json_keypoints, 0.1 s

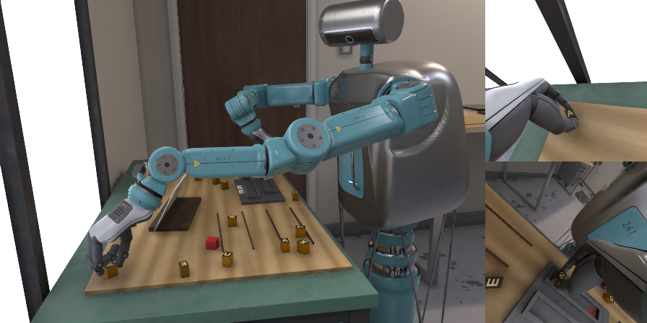R 379 -132 56, 14 0 -99, -99 0 -14, 9, tips 15 29 124, 15 60 126, 7 45 62. L 769 402 33, 17 -19 -97, -75 -66 0, 12, tips 16 -28 125, 16 -66 126, 6 -43 74. Base. Camera 587 1141 401, -10 -97 -24, -99 12 -4
{"right": {"points": [361.6, -132.5, 174.8, 392.8, -132.4, 58.1, 364.2, -132.5, 54.0], "thumb": [15.4, 28.6, 124.2], "index": [15.5, 60.4, 125.6], "middle": [6.8, 44.7, 62.4]}, "left": {"points": [749.5, 425.0, 148.7, 757.4, 391.2, 32.7, 781.3, 412.2, 32.6], "thumb": [15.6, -27.8, 124.5], "index": [15.6, -66.0, 125.6], "middle": [6.0, -43.2, 74.3]}, "base": [0.0, 0.0, 0.000]}

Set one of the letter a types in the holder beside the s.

{"right": {"points": [365.3, -132.7, 172.3, 387.9, -132.4, 54.0, 368.0, -132.4, 51.9], "thumb": [16.1, 40.8, 121.2], "index": [17.5, 47.6, 121.5], "middle": [6.8, 44.8, 62.4]}, "left": {"points": [749.4, 425.1, 148.8, 759.9, 393.5, 32.8, 778.8, 410.1, 32.7], "thumb": [15.6, -32.8, 124.5], "index": [15.6, -61.0, 125.6], "middle": [5.9, -44.1, 74.6]}, "base": [0.0, -0.1, 0.000]}
